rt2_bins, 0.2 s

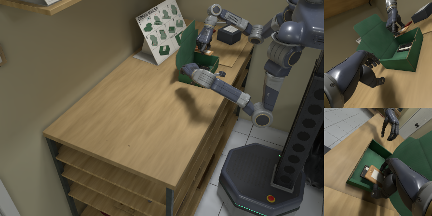R 498 -122 914, 0 -1 -100, 8 100 -1, 29, tips 17 18 107, 16 77 107, 6 45 63, -10 42 56, -22 42 51. L 483 151 914, 34 -36 -87, -59 63 -50, 45, tips 15 -17 124, 21 -77 125, 4 -77 125, -13 -78 121, -28 -80 109. Base. Camera 68 1361 1762, 33 -70 -64, -90 -43 0

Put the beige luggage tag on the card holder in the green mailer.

0 132 155 126 128 128 139 219 128 128 128 128 128 128 128 128 128 128 128 128 128 128 128 128 128 128 128 128 128 134 128 128 128 128 128 128 128 128 128 128 128 128 128 128 128 128 128 128
